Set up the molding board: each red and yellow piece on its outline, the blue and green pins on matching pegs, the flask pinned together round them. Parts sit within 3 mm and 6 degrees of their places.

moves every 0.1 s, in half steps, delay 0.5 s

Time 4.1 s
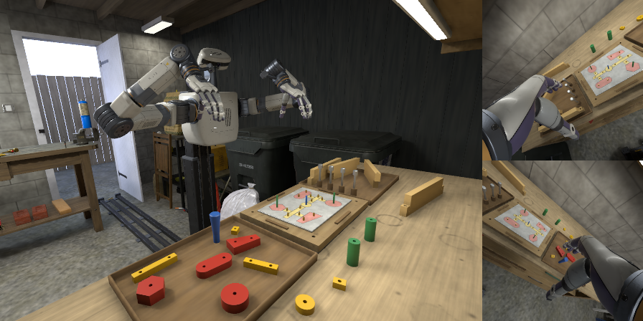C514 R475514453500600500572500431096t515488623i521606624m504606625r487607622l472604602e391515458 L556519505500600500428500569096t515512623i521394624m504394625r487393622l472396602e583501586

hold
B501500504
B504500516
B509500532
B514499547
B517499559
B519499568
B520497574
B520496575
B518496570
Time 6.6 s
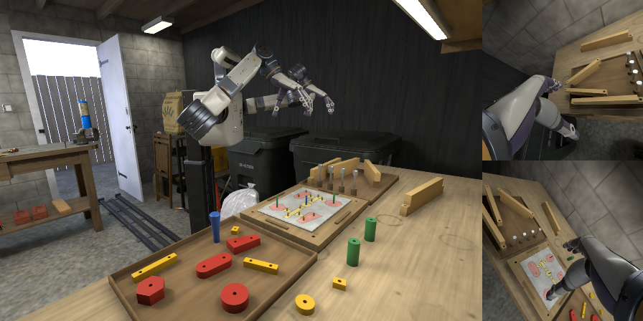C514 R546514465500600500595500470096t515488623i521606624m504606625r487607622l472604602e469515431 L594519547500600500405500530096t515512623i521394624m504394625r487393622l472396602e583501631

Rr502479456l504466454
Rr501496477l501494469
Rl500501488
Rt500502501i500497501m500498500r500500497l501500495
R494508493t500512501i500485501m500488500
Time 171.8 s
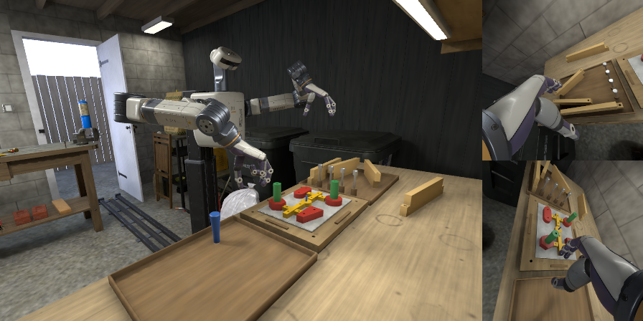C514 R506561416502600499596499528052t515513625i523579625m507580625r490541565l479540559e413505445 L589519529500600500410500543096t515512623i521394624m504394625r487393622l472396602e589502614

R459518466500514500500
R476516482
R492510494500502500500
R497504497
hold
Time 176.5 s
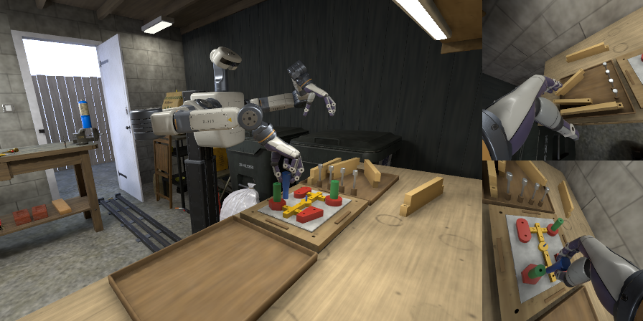C514 R539560430501600500600499501018t515531624i524563625m506564625r490543556l478542551e436521435 L589519529500600500410500543096t515512623i521394624m504394625r487393622l472396602e589502614

hold
R498504501499500498500
hold
hold
hold
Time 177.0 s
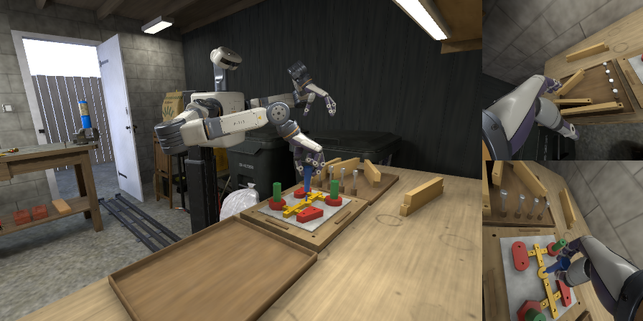C514 R555562438501600500600499501018t515531624i524563625m506564625r490543556l478542551e449527433 L589519529500600500410500543096t515512623i521394624m504394625r487393622l472396602e589502614

R500502500498502501500
R500504500496502501500
R501508502
R501510502
R500512500
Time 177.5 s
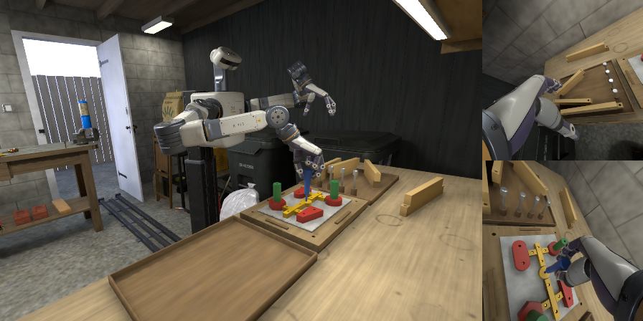C514 R554563438501600500600499501018t515531624i524563625m506564625r490543556l478542551e448527433 L589519529500600500410500543096t515512623i521394624m504394625r487393622l472396602e589502614

R500510500t502517495i498490497m500490496
R500510500
R500510500
R500510500
R500510500
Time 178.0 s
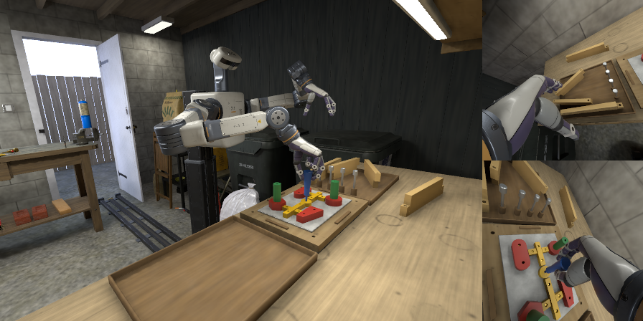C514 R554564438501600498600499500018t515531624i524563625m506564625r490543556l478542551e448527433 L589519529500600500410500543096t515512623i521394624m504394625r487393622l472396602e589502614

R500510500
R500510500
R500510500
R500510500
hold
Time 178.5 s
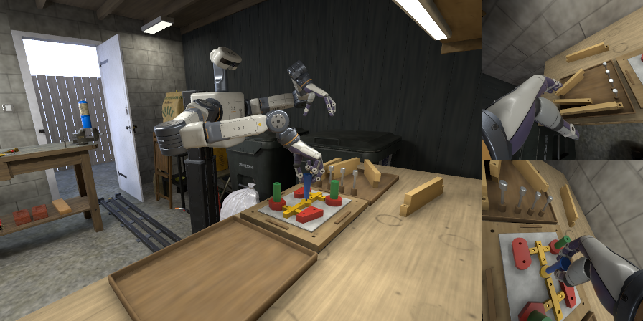C514 R554567438501600498600499500018t515530624i524563625m507563625r490543556l478542551e448528434 L589519529500600500410500543096t515512623i521394624m504394625r487393622l472396602e589502614

hold
R500500500
hold
hold
hold
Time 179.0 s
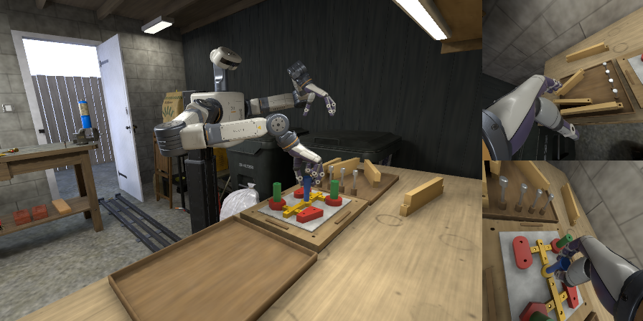C514 R554569438501600498600499500018t515530624i524563625m507563625r490543556l478542551e448528434 L589519529500600500410500543096t515512623i521394624m504394625r487393622l472396602e589502614

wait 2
Rt501510498i499495499m500495498
R500498500t500501500i500499500m500499500
R500496500t500498500i500502500m500502500
R500494500t500497500i500504500m500504500
R500486500t500492500i500510500m500509500r500499502l500499501
R500474500m500508500r500498504l500498503
R499446498i500505500r500497505l501498506
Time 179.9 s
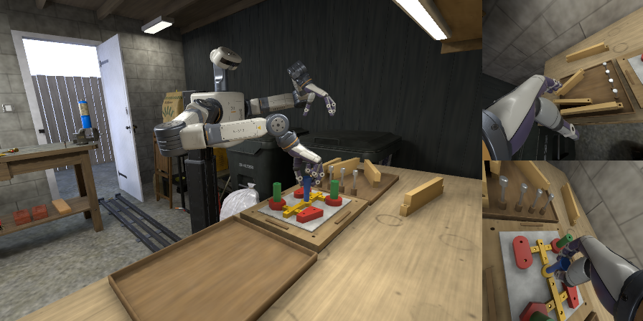C514 R554569438501600498600499500018t515530624i524563625m507563625r490543556l478542551e448528434 L589519529500600500410500543096t515512623i521394624m504394625r487393622l472396602e589502614

R494424493r500499505l500500504
R471426473r500500504l500500503
R444448450500504500500r500501503
R426470432502506499500r500500502l500500502
R417482424502506501500r500500502
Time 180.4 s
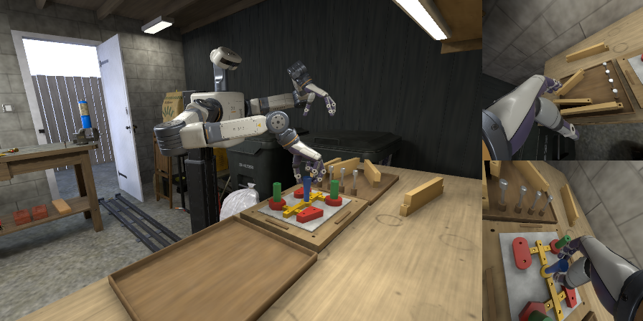C514 R554566438501600498600499500035t515522625i524572625m507572625r490542558l478541552e448528434 L589519529500600500410500543096t515512623i521394624m504394625r487393622l472396602e589502614

R417488422502504501500l501500501
R417490424501504502500r500499501
R418490426501506502500r500499501
R417490424501506502500l500499501
R422490427502506499500
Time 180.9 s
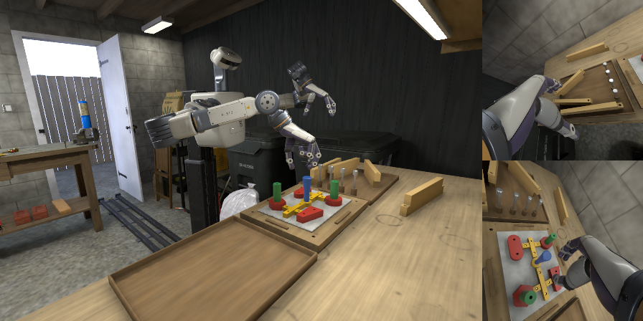C514 R545552430501600498600499498038t515520625i524573625m507573625r490541564l478540558e440521434 L589519529500600500410500543096t515512623i521394624m504394625r487393622l472396602e589502614

R428492433
R443492448501504502500
R463494465
R482498482
hold
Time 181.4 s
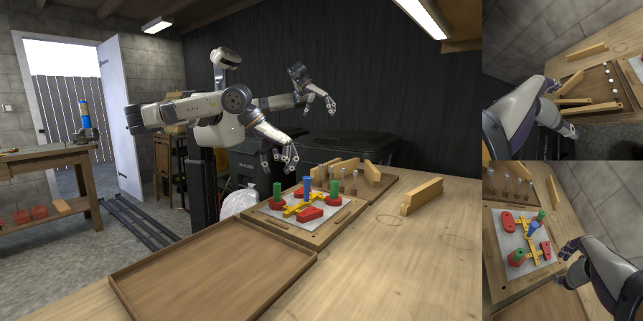C514 R524549410500600499600500493038t515520625i524573625m507573625r490540566l479540559e424512439 L589519529500600500410500543096t515512623i521394624m504394625r487393622l472396602e589502614

hold
hold
B500500498
B500500491
B500500480
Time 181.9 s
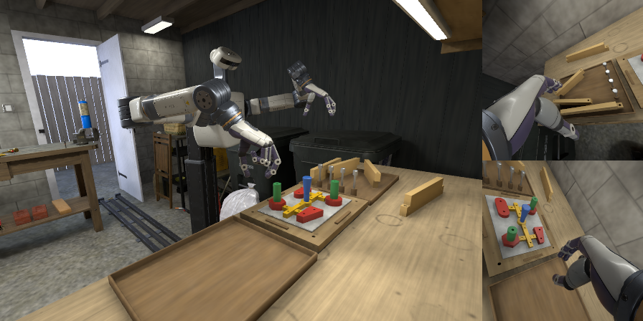C514 R511547398500600500600500491038t515520625i524573625m507573625r490540566l478539560e419508441 L589519529500600500410500543096t515512623i521394624m504394625r487393622l472396602e589502614

B500500469
R498500499 B500500459
B500501451
B500501442
B500500435
B500499428
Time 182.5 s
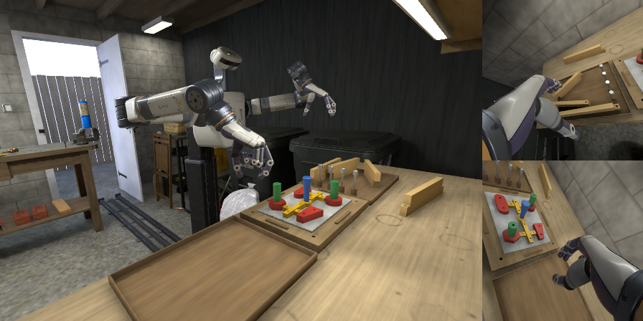C514 R505547397499600500599501487038t515520625i524573625m507573625r490540566l478539560e415508442 L588519525500600500411500546096t515512623i521394624m504394625r487393622l472396602e590502611

B500500423
B500500419
B500500417
B500500416
B500500417
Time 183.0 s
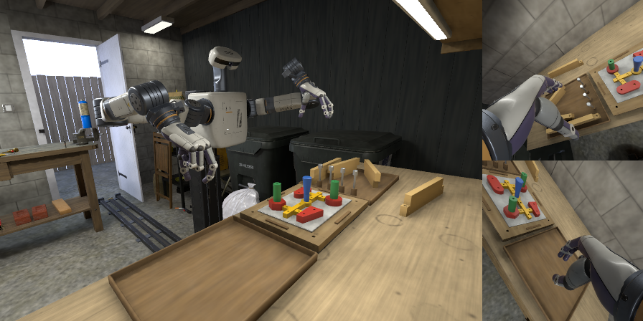C514 R468547393500600500595500467038t515520625i524573625m507573625r490540566l478539560e391508454 L575519501500600500422500563096t515512623i521394624m504394625r487393622l472396602e595502587

B500500419
B500500422
B500500427
B500500432
B500500439
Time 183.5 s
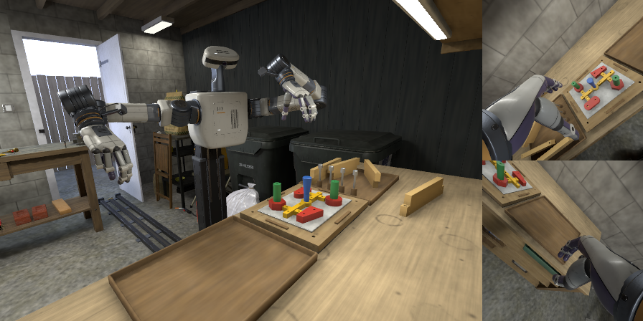C514 R414547400500600500581500441038t515520625i524573625m507573625r490540566l478539560e359508481 L548519472500600500444500583096t515512623i521394624m504394625r487393622l472396602e593502549

B500500448
B500500457
B500500466
B500500476
B500500487
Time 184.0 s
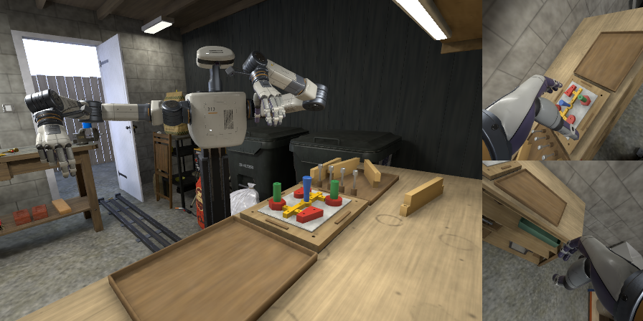C514 R369547420500600500562500422038t515520625i524573625m507573625r490540566l478539560e337508513 L518519454500600500468500595096t515512623i521394624m504394625r487393622l472396602e581502515

hold
hold
hold
hold
hold
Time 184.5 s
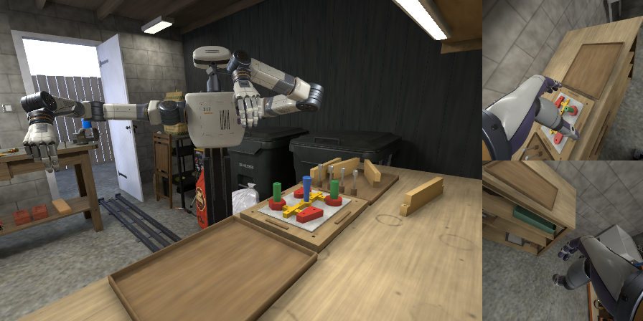C514 R350547434500600500552500414038t515520625i524573625m507573625r490540566l478539560e330508533 L502519448500600500481500598096t515512623i521394624m504394625r487393622l472396602e571502499

hold
Lr500502500
Li501500500m501500500r500520501l501508504
Li502500500r501551487l503537506
Li502500500m502500500r502561457l507560486
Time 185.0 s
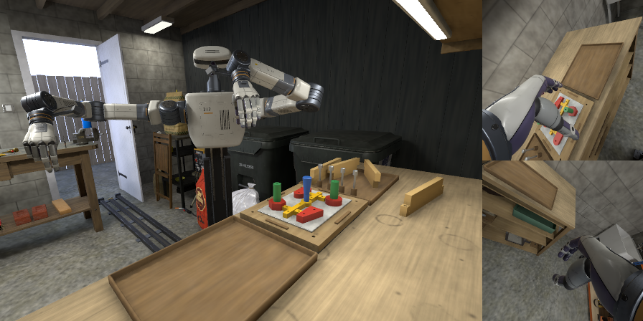C514 R350547434500600500551500414038t515520625i524573625m507573625r490540566l478539560e329508534 L501519448500600500481500598096t515512623i521394624m504394625r487393622l472396602e570502498

Lr502539448l506551460
Lr502513465l506523456
Lr501501486l501503473
Lr500500495l500500490
L502502499t500495501i500507501m500506500l500500496
L517506501500498500500t500488501i500515501m500512500e518494513
